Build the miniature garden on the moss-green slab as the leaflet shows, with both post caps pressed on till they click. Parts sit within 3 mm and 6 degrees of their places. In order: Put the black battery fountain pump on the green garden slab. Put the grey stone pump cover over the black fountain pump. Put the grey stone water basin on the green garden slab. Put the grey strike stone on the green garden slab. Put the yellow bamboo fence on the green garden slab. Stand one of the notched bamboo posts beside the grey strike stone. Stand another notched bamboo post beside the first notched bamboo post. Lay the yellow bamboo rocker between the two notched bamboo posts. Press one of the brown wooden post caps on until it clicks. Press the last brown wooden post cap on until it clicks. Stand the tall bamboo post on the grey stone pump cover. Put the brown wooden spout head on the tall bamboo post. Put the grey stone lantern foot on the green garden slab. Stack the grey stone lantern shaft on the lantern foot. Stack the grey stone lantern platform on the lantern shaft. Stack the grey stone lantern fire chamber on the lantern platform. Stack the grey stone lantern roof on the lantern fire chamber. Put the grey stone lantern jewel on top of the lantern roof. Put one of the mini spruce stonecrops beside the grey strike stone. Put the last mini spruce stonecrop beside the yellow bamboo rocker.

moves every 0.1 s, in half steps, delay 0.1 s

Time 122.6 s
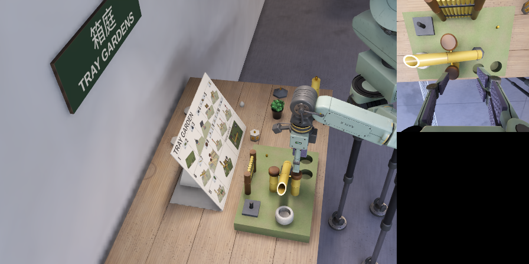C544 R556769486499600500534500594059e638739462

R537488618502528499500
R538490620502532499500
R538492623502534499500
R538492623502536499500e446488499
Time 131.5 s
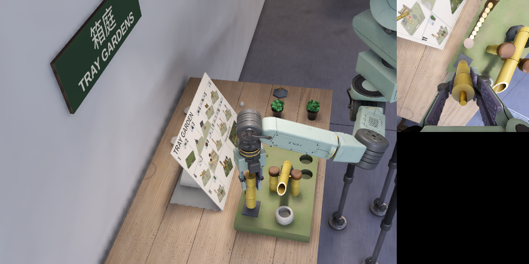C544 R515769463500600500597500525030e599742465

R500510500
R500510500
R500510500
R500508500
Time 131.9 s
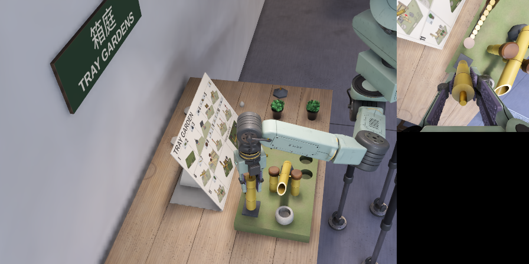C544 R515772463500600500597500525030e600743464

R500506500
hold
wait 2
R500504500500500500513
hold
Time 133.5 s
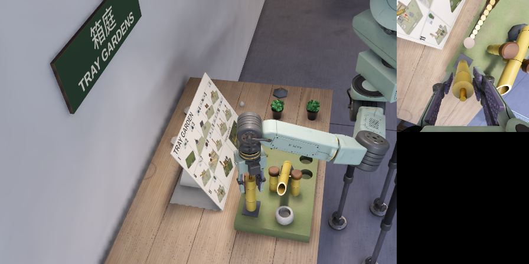C544 R516771463500600500597500525043e600742464

R501408507500500500520
R499420524e483448534
R496442554500498500500e493452531
R496470589
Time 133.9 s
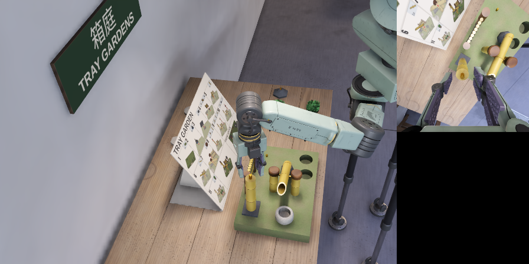C544 R515753465500600501597500525049e596732470

R495496611500496500500
R494512622500496500500
R494518625
R493520627502496499500
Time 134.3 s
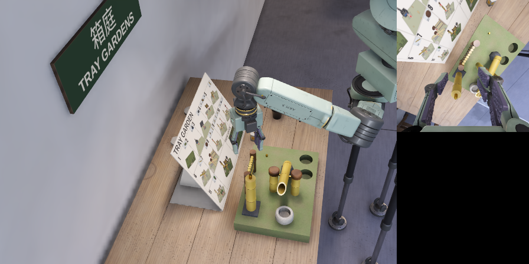C544 R515750487500600500596500527063e595728474

R494520625
R494520625500496500500
R495520623501496502500e453506521
R495520623503496500500e446512525
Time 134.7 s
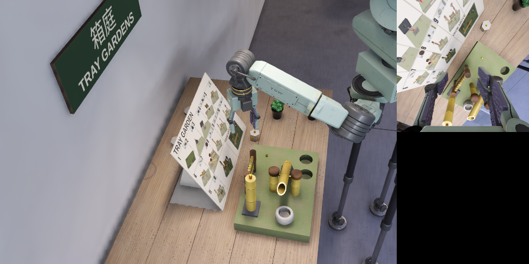C544 R514754515500600499595500530063e589725478

R494522625503496500500e440508534
R492522626502494499500e432514540
R492520626e433510547
R494520625501496502500e439502555
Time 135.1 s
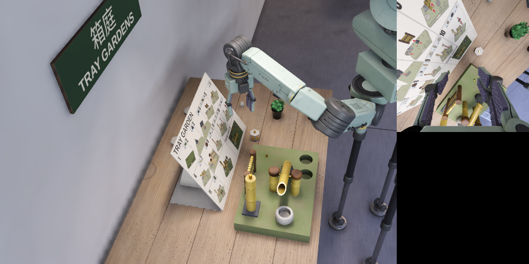C544 R513759542500600500594500533063e576728486

R495520623501494502500e433516560
R495522623e433516567
R492528623501496502500e443506573
R494530619501496502500
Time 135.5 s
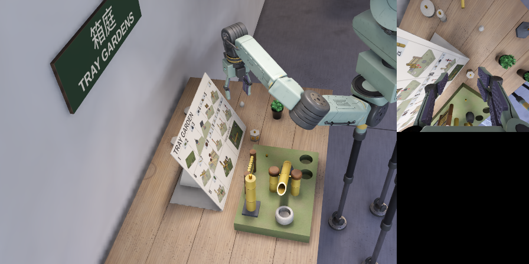C544 R512763570500600500593500536063e562730500

R489536615501496502500
R474546612501496502500
R458550602503496500500
R445554599503496500500
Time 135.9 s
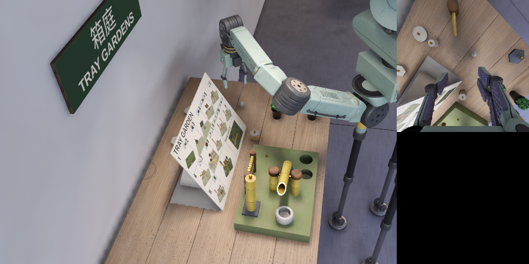C544 R510771596500600499592500539063e552731519

R436554593501496502500
R428552590
R427552585501498502500
R432550579501498502500
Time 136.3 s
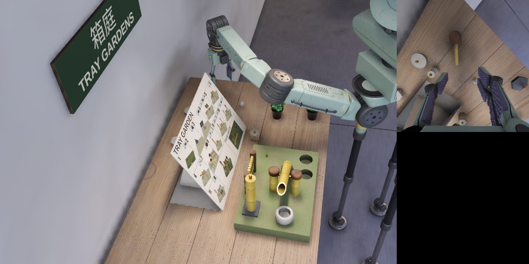C544 R497783617501600500591499542063e544739542

R444544562501498504500
R463536537501498504500
R480524516
hold
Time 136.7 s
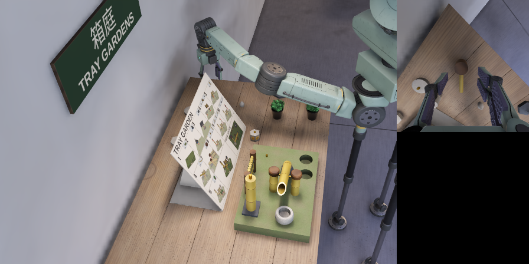C544 R486793631501600500590499544063e542747563

R496502498
hold
hold
hold
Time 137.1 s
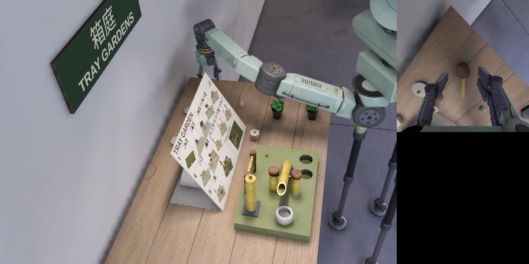C544 R485794632500600500590500544063e542748563

R500512500500500500488
R498528501
R497546500
R499552498500502500500
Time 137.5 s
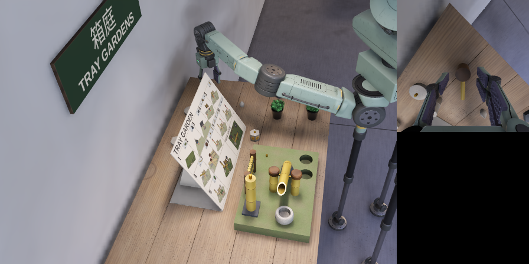C544 R485798632500600500590500544056e542749562

R500544500
R500528500500500500460
R500514500500500500460
R500506500500500500460
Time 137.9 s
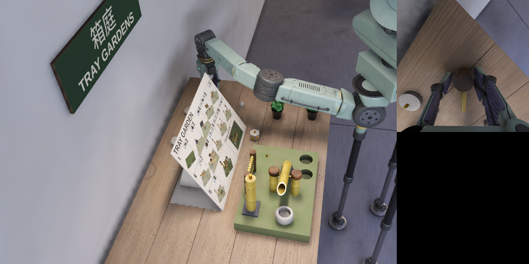C544 R485807632500600500590500543045e540753561

R500502500500500500460
hold
hold
R502484499
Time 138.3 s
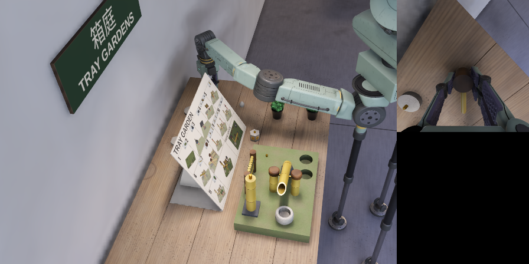C544 R485807632500600500590500543034e540753561

R505466493500498500500
R520446474500496500500
R539438452500494500500
R555438431500490500500
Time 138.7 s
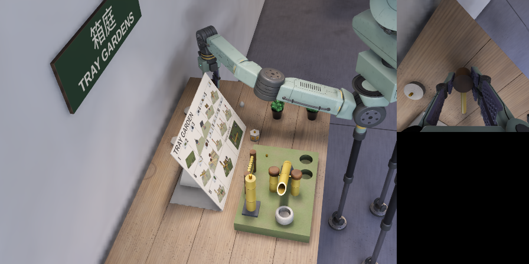C544 R488798628499600500589501545034e541750557

R565446421500488497500
R567450414500486497500
R566454410500486497500
R564454404498484497500e531482400
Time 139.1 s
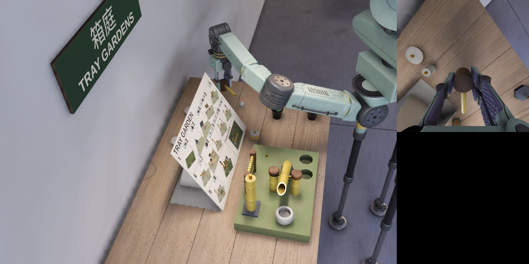C544 R501787610499600501585501553034e544739534

R556454400498484497500e533494403
R538456394500482497500e540492408
R522458389500482497500
R511462382499480498500
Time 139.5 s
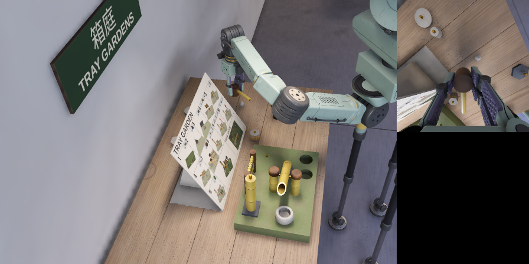C544 R511777588499600501578500563034e552736512

R506468381499480498500
R506472381499480498500
R506474381499480498500
R506474378499480498500
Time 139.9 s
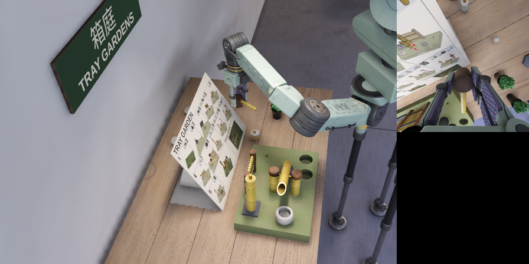C544 R512770562499600500567500574034e564734494

R504476382499482498500
R505478379499480498500
R505478384500480500500
R504476382500482500500e558492464
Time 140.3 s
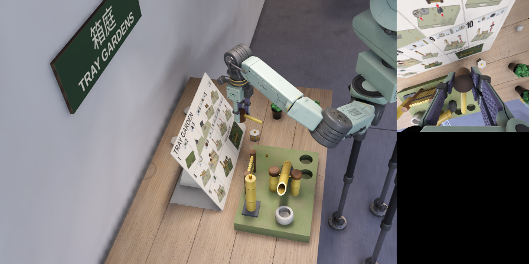C544 R513765535500600501555500583034e577734481

R505476384499482498500e555488472
R505476384497482500500
R504476382498482501500
R504476382500484500500
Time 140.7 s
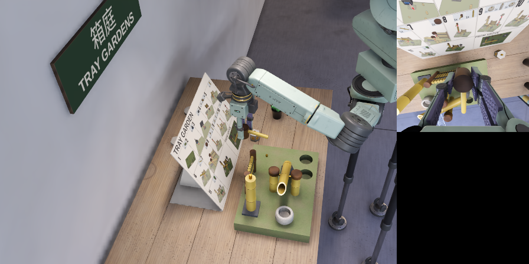C544 R514760509500600501543500590034e589733474

R506476381499486498500
R506478381497486500500
R504478385498486501500
R504478392498490501500
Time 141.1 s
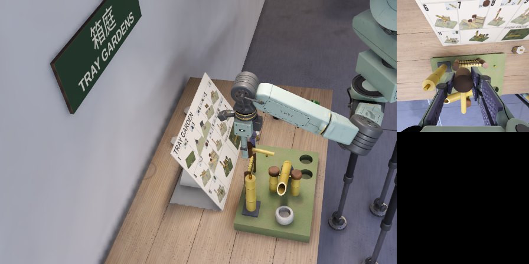C544 R515754483500600501533499594034e595733471

R505482402497492500500
R503490426497494500500e501488507
R500498454497496500500
R500500480
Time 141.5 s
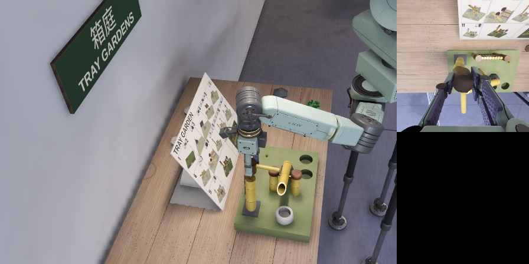C544 R516751464500600501527499596034e596731471

hold
hold
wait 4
R499502498
R497504500500502500500
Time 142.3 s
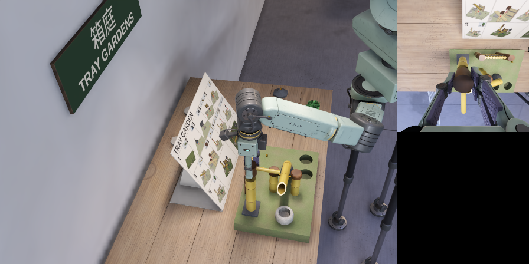C544 R516751463500600500527500596034e596731471

R497506500500504500500
R499508498
R500508500
R500510500
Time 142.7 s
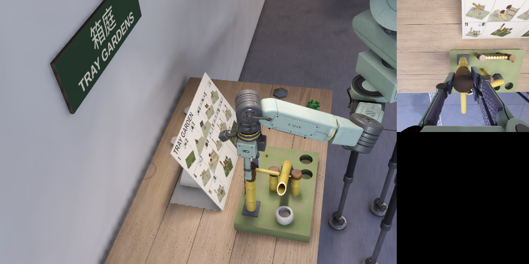C544 R515753463500600500529500596034e596732471

R500510500
R500508500
R500508500
R500508500
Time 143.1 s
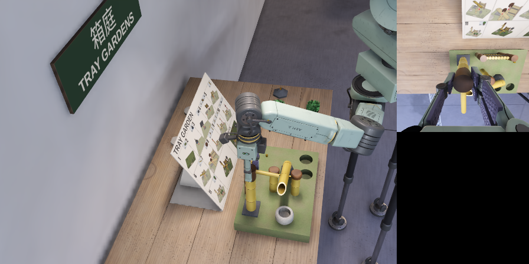C544 R515755463500600500529500596034e596733470

R500510500
R500510500
R500506500
hold
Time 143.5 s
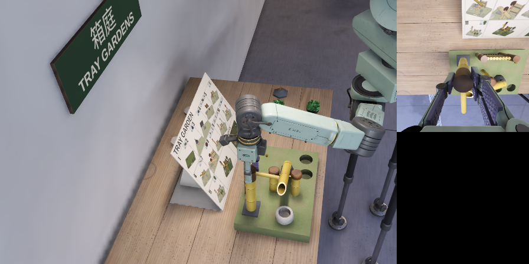C544 R515757463500600500529500596034e597734469

hold
hold
R500504500500500500514
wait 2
R500500500
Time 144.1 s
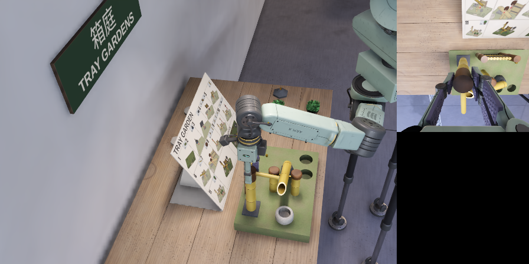C544 R515757463500600500529500596038e597734469

hold
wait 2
R500498500
R500490500
R500480500
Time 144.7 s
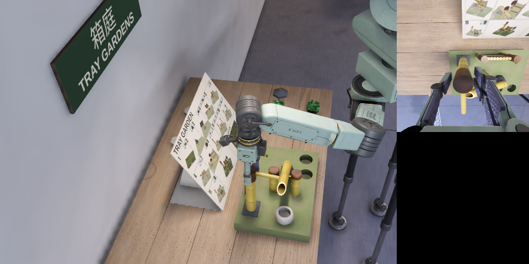C544 R515757463500600500529500596048e597734469

R498466501
R498450504e487466525
R487448515e480458536
R469462535500500500500e466466537
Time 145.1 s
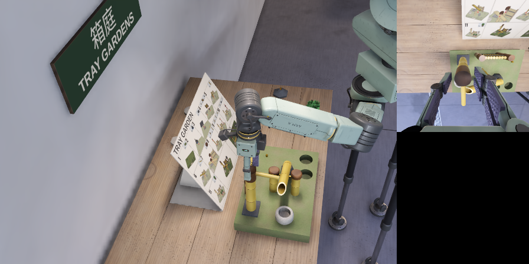C544 R515750463500600500529500596048e595729473

R453482550e456482535
R448498556
R454504551
R467504536
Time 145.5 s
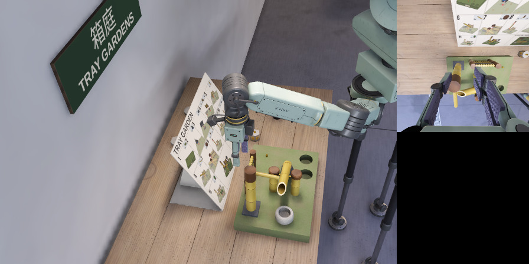C544 R506745473500600500529500596048e586725480

R482504519
hold
hold
hold
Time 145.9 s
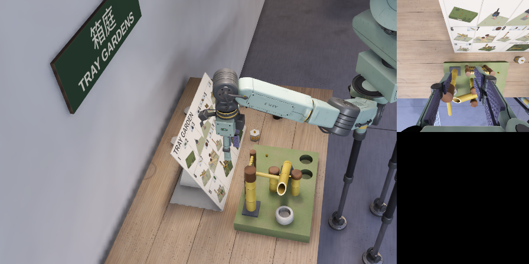C544 R501746478500600500529500596048e582725483

B499498500
B495493502
B489486504
B484478505
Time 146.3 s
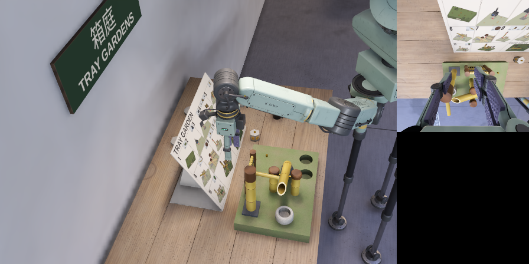C544 R502746479500600500528500596048e583725484

B479471506
B476466507
B474464508
B473463509
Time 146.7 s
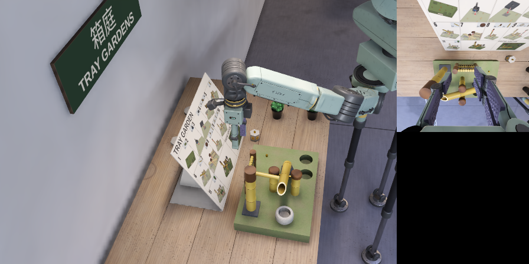C544 R509746492500600500526500596048e588725497

B473462509
B474463509
B476467508
B479472507
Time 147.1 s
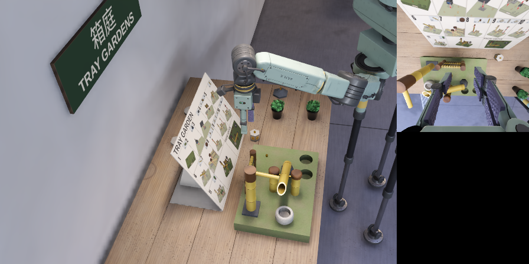C544 R516745507500600500524500597048e596725514

B484478505
B489485503
B494491502
B498496501
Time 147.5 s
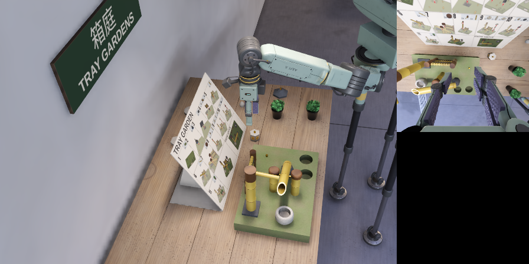C544 R520745515500600500522500597048e600725525

B500495501
B499490502
B498483503
B497476504
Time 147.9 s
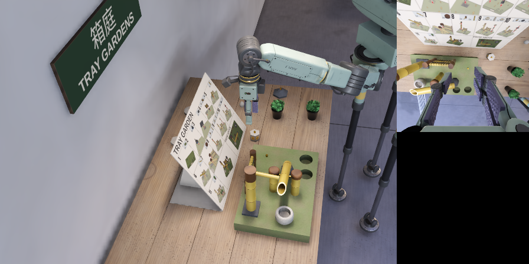C544 R520746517500600500522500598048e600725527

B496471505
B496467506
B496465506
B496462507
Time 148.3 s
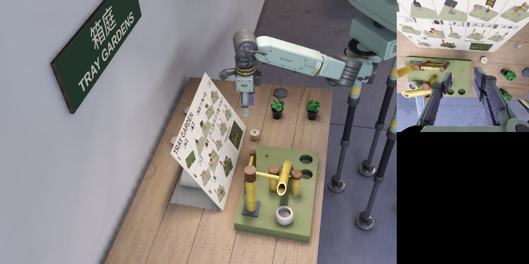C544 R518745527500600500520500598048e598725537

B495461507
B495460507
B495459507
B496460507
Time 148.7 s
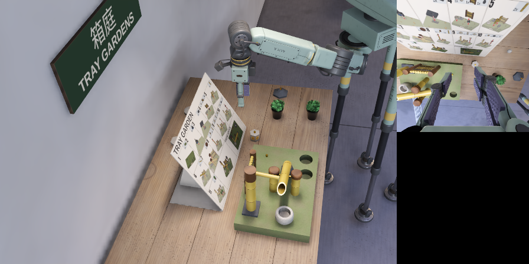C544 R515745540500600500518500598048e595725552

B496462507
B496465507
B496467506
B497472505
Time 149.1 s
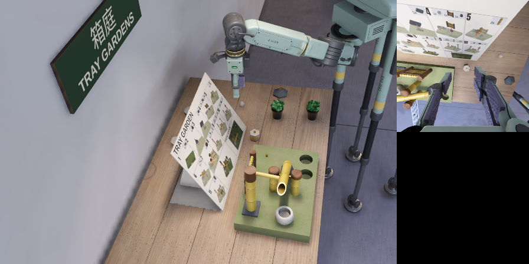C544 R511746552500600500516500599048e591725566

B497477504
B498482503
B498487502
B499494501
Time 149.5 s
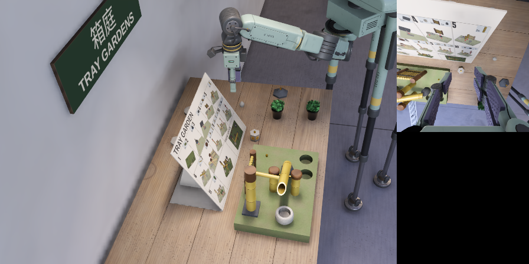C544 R509745560500600500515500599048e588725575

hold
hold
hold
hold
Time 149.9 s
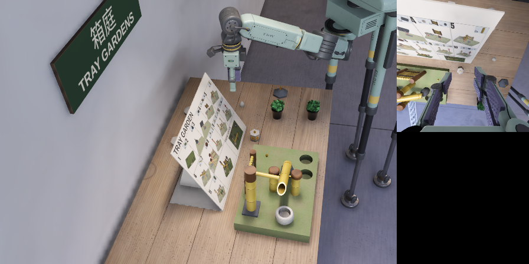C544 R509746560500600500515500599048e588725576

R498508514500498500534
R498520532500496500500
R496534557500492500500
R495546581500486500500
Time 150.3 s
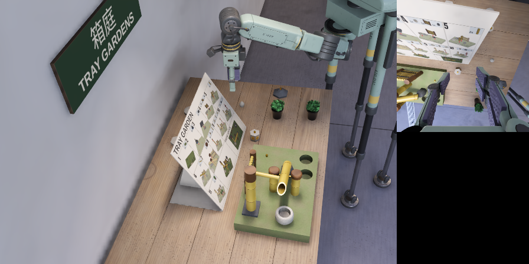C544 R509749565500600500513500599060e590725575

R494552593500480500500
R491558601500476500500
R485564601503474500500e486528488
R474568597503472500500e468536492
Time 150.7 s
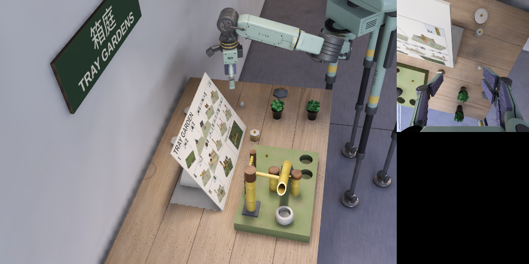C544 R507761586500600499497501600082e593726573

R456570577503472500500
R440568557500474500500
R422570536500472500500
R409568513501472502500
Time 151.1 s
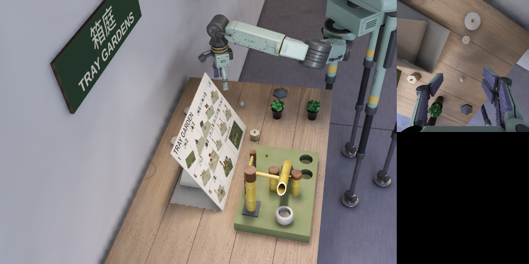C544 R497776602501600499476501597082e583733574

R398566496501474502500
R396562487501476502500
R399558488500478503500
R410552486497482502500
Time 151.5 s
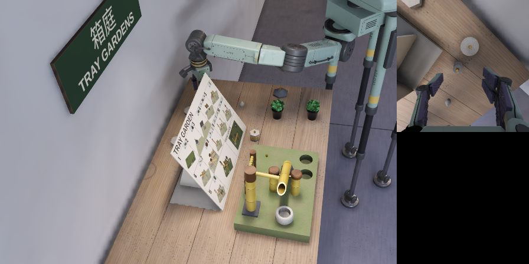C544 R475790602501600501457500590082e565741583

R436536489498490501500
R458522492500496503500
R479510493
hold
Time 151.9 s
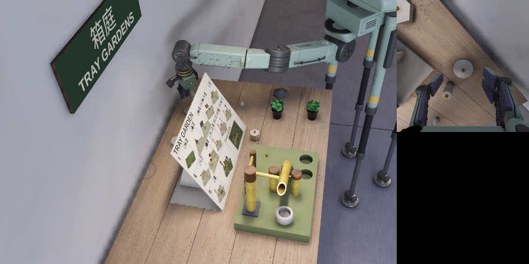C544 R463798600501600500451500587082e552749595

hold
hold
R499498498500498500500
hold
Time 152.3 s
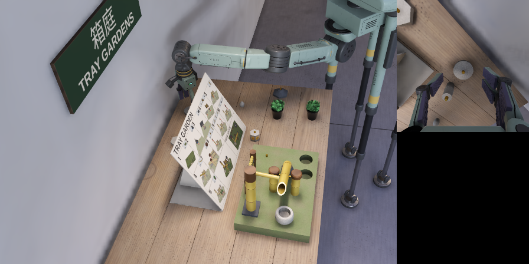C544 R463798600500600500451500587082e552749595

R500500500
hold
R500502500500500500488
R500512503
R501526504
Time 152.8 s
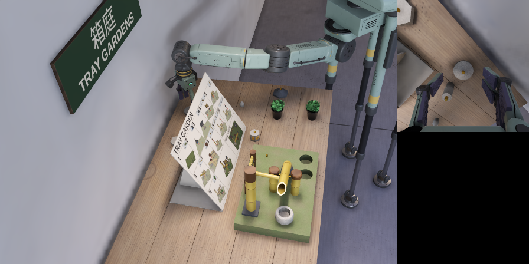C544 R462798600500600500450500587080e552749595

R502540503
R501546502
R500538500
R500524500500500500460
